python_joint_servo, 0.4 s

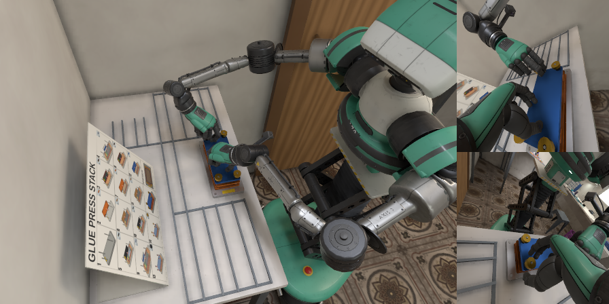R joints 72 39 -67 62 102 -109 -121, 488 -252 79, -1 0 -100, -82 57 1, 37, tips 15 21 124, 24 73 125, 6 73 125, -10 40 66, -21 39 59. L joints 80 22 -93 99 52 -45 33, 462 -118 75, 5 -9 -99, -57 82 -10, 37, tips 15 -21 124, 24 -73 125, 6 -73 126, -10 -40 66, -21 -39 59. Torso joints 264. Base. Camera 654 490 948, -20 -59 -78, -97 25 6
right.servo_j([1.256, 0.679, -1.168, 1.078, 1.777, -1.905, -2.107])
right.gripper.move(0.037)
right.move_thumb(0.015, 0.021, 0.124)
right.move_index(0.024, 0.073, 0.125)
right.move_middle(0.006, 0.073, 0.125)
right.move_ring(-0.010, 0.040, 0.066)
right.move_little(-0.021, 0.039, 0.059)
left.servo_j([1.392, 0.384, -1.625, 1.721, 0.913, -0.784, 0.572])
left.gripper.move(0.037)
left.move_thumb(0.015, -0.021, 0.124)
left.move_index(0.024, -0.073, 0.125)
left.move_middle(0.006, -0.073, 0.126)
left.move_ring(-0.010, -0.040, 0.066)
left.move_little(-0.021, -0.039, 0.059)
torso.move(0.264)
base.move(0.000, 0.000, 0.000)

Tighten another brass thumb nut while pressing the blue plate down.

right.servo_j([1.254, 0.684, -1.167, 1.080, 1.777, -1.905, -2.109])
right.gripper.move(0.005)
right.move_thumb(0.015, 0.032, 0.124)
right.move_index(0.024, 0.061, 0.125)
right.move_middle(0.006, 0.063, 0.125)
left.servo_j([1.373, 0.383, -1.633, 1.710, 0.886, -0.764, 0.580])
left.gripper.move(0.036)
left.move_thumb(0.017, -0.022, 0.125)
left.move_ring(-0.010, -0.041, 0.066)
